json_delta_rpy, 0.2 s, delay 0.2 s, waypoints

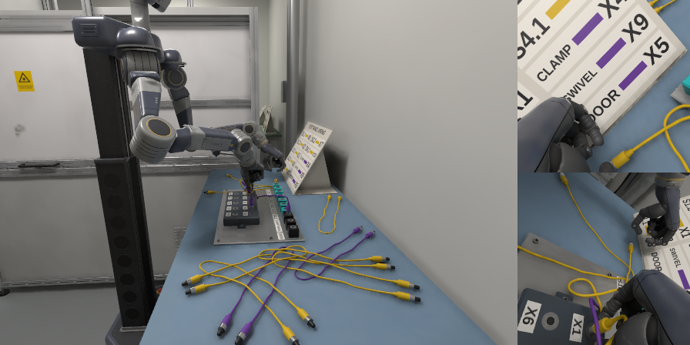R 414 -109 55, 6 3 -100, 31 95 4, 4, tips 14 34 124, 15 63 125, 7 44 70, -10 40 63, -21 40 56. L 535 142 50, 0 0 -100, -98 21 0, 10, tips 17 -29 107, 18 -65 107, 7 -43 74, -10 -40 66, -22 -39 60. Base. Camera 396 -1158 405, 5 96 -26, 100 -5 -1

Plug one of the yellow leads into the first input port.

{"right": {"position": {"x": -0.4, "y": 0.1, "z": -0.3}, "rotation": {"roll": -0.5, "pitch": -0.3, "yaw": -0.1}, "grip": 0.15, "thumb": {"thumb_x": 2.4, "thumb_y": -8.2, "thumb_z": 1.5}, "index": {"index_x": -0.5, "index_y": 3.8, "index_z": 0.3}, "middle": {"middle_x": 0.0, "middle_y": 0.0, "middle_z": 2.0}, "ring": {"ring_x": -0.1, "ring_y": 0.0, "ring_z": 2.1}, "little": {"little_x": 0.6, "little_y": -0.4, "little_z": 3.3}}, "left": {"position": {"x": 0.6, "y": -0.2, "z": -0.2}, "thumb": {"thumb_x": 0.1, "thumb_y": -0.4, "thumb_z": 0.3}, "index": {"index_x": 0.0, "index_y": 0.4, "index_z": -0.2}, "middle": {"middle_x": 0.0, "middle_y": 0.0, "middle_z": 0.1}, "ring": {"ring_x": 0.0, "ring_y": -0.1, "ring_z": -0.7}, "little": {"little_x": 0.5, "little_y": 0.1, "little_z": -0.8}}, "base": {"forward": 0.9, "left": 0.6, "turn_left": 0.0}}
